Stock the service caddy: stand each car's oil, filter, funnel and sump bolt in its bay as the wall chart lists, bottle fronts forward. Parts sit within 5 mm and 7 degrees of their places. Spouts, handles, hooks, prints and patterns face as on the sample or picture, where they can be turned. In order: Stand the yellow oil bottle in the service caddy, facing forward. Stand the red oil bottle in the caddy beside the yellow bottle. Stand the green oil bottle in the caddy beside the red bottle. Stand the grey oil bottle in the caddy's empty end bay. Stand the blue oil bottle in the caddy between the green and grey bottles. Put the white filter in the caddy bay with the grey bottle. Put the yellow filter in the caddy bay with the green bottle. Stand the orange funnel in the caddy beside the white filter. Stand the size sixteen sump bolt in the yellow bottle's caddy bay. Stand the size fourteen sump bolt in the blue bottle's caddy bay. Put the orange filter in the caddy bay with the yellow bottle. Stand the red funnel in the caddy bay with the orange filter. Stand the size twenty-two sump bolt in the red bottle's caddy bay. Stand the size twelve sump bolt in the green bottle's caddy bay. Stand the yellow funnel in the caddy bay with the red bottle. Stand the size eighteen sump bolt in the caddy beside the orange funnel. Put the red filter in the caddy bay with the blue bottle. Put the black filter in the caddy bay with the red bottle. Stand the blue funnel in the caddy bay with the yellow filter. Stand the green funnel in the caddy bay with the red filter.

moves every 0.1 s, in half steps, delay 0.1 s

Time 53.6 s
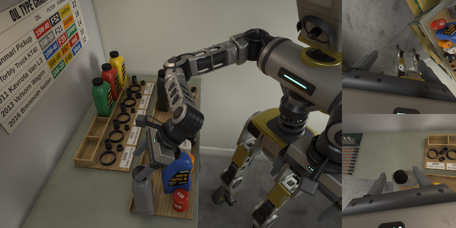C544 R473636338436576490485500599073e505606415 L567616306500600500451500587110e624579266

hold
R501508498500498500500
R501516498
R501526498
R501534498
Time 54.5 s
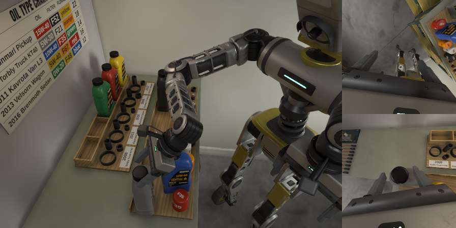C544 R474646338436576490484500599073e506611415 L567616306500600500451500587110e624579266

hold
R500502500
hold
hold
R500500500500500500460
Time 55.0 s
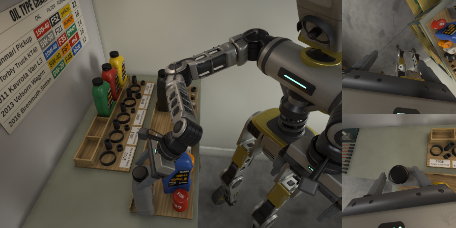C544 R473648338436576490484500599073e506612415 L567616306500600500451500587110e624579266

R500500500500500500460
R500500500500500500460
R500500500500500500490
R500496500501500498490
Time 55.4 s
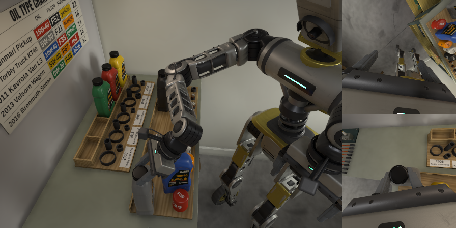C544 R473648338436576490484500599046e506612415 L567616306500600500451500587110e624579266

R500486500501500498490
R498464501
R490436505
R480418519499502504500
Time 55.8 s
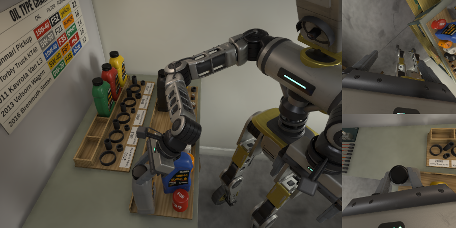C544 R473645338438577490484500599046e505610415 L567616306500600500451500587110e624579266

R463416533
R447428547499504502500
R434444558
R426460564499504502500
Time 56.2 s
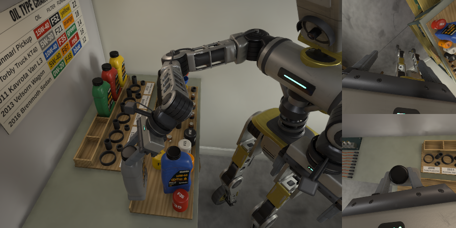C544 R465629345437577491486500599046e503602420 L567616306500600500451500587110e624579266

R423472567
R420482569502502501500
R420490571502504501500
R420494569
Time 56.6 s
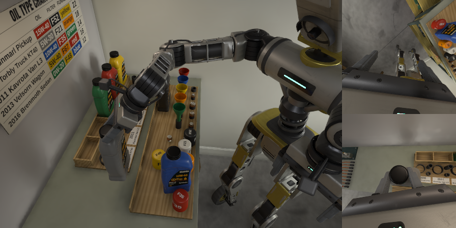C544 R448623360437577492488500599046e501599431 L567616306500600500451500587110e624579266

R422500569499504502500
R422506569
R422512569500504500500
R424514568
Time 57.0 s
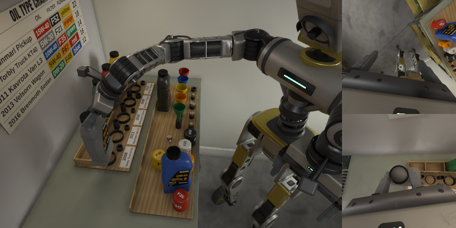C544 R427624377436577493490500600046e501599440 L567616306500600500451500587110e624579266

R428520563502504501500
R439524553
R453526541
R469520529500502500500
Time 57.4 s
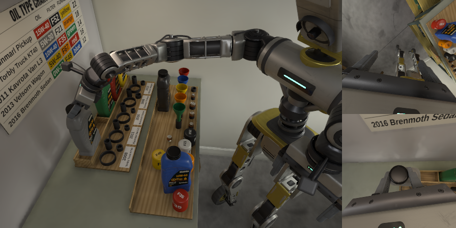C544 R412630391436577495493500600046e501600440 L567616306500600500451500587110e624579266

R485514515
R495508503
hold
hold
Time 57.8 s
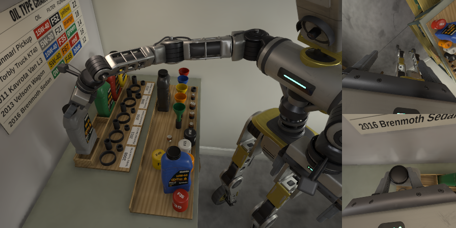C544 R408634394436577496493500600046e501601439 L567616306500600500451500587110e624579266

hold
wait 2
R504494499
hold
hold
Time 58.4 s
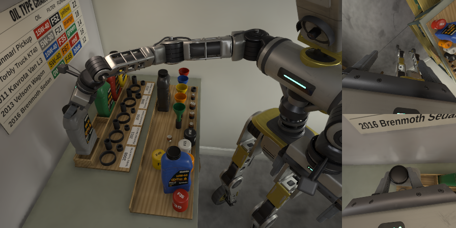C544 R409634394436577496493500600046e501601439 L567616306500600500451500587110e624579266

R502494501
hold
R502496499
R502502499501500502500
R504512499
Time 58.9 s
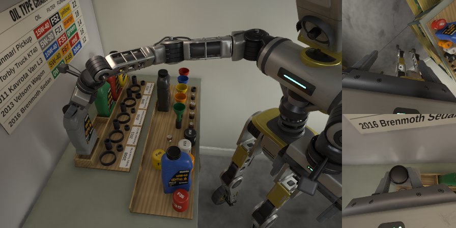C544 R409634393436577496494500600046e501601439 L567616306500600500451500587110e624579266

R504524501
R504532499
R502534499
R502532499
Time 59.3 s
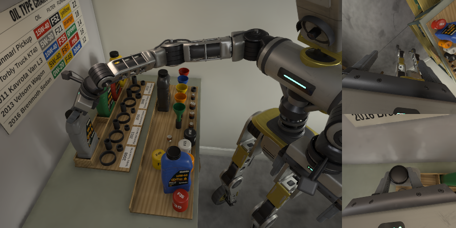C544 R409641393435576496494500600046e501604440 L567616306500600500451500587110e624579266

R502526501
R504520501
R502508501
R502500499
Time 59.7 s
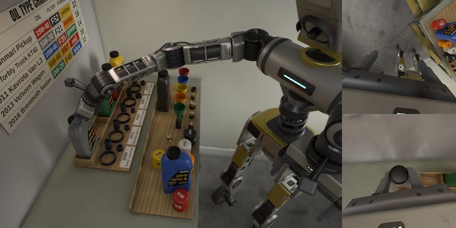C544 R409647394435576496494499600046e502607440 L567616306500600500451500587110e624579266

hold
hold
R502498501500500500528
hold
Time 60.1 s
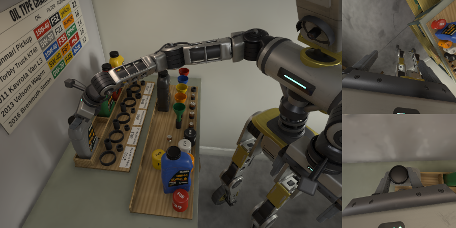C544 R409647393435576496494499600046e502607440 L567616306500600500451500587110e624579266

R502500501500500500500
hold
R499502502
R501492502
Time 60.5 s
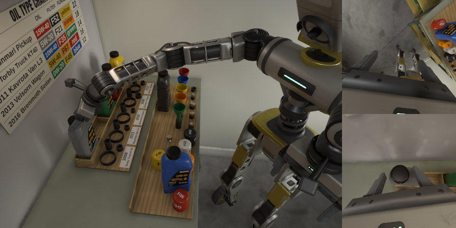C544 R409647393435576496493500600074e502607440 L567616306500600500451500587110e624579266

R502480501
R502464499
R507450498501504498500
R526446491499510498500
